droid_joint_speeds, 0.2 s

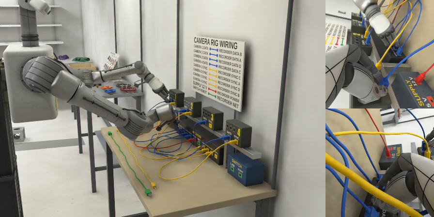R joints 55 7 -64 61 32 -27 -28, 771 153 43, 67 4 -74, 3 100 7, 3, tips 16 36 134, 18 63 135, 7 48 68, -11 47 60. L joints 41 52 -24 83 90 -59 -87, 774 351 173, 63 -3 -77, 1 100 -3, 3, tips 16 -38 134, 17 -65 136, 7 -49 68, -11 -47 60. Torso joints 821. Base. Camera 57 -1441 652, 35 90 -27, 93 -36 0

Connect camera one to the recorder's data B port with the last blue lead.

[0.02, 0.00, -0.01, -0.03, 0.03, 0.02, -0.01, 1.00, 0.000, 0.000, 0.000, 0.000, 0.000, 0.000, 0.000, 0.000, 0.000, 0.000, 0.000, 0.000, 0.01, -0.01, 0.00, -0.02, 0.00, 0.00, -0.01, 1.00, 0.000, 0.000, 0.000, 0.000, 0.000, 0.000, 0.000, 0.000, 0.000, 0.000, 0.000, 0.000, 0.000, 0.000, 0.000, 0.00]
